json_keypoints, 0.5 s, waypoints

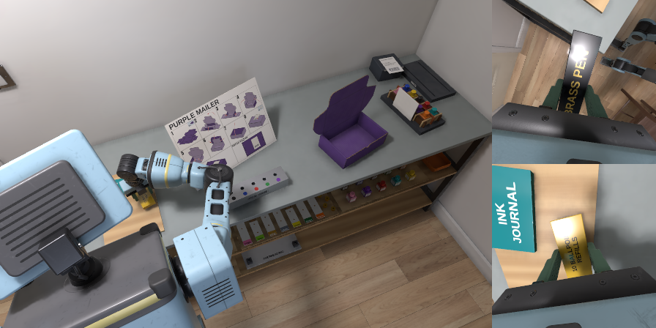R 559 -138 45, 11 1 -99, 12 -99 0, 50. L 421 223 121, 2 -10 -99, -98 -18 0, 41. Base. Camera -265 -228 1184, 54 -23 -81, -44 -90 -4
{"right": {"points": [545.8, -139.3, 164.4, 555.0, -102.9, 45.2, 563.3, -172.3, 45.1]}, "left": {"points": [418.5, 234.8, 239.9, 391.1, 217.1, 120.4, 451.1, 228.0, 120.6]}, "base": [0.0, 0.0, 0.000]}

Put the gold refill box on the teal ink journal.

{"right": {"points": [596.4, -55.8, 184.4, 613.7, -26.8, 65.4, 605.8, -86.4, 64.9]}, "left": {"points": [418.1, 235.0, 240.3, 395.6, 218.2, 120.8, 446.0, 227.3, 121.0]}, "base": [0.0, 0.2, 0.000]}
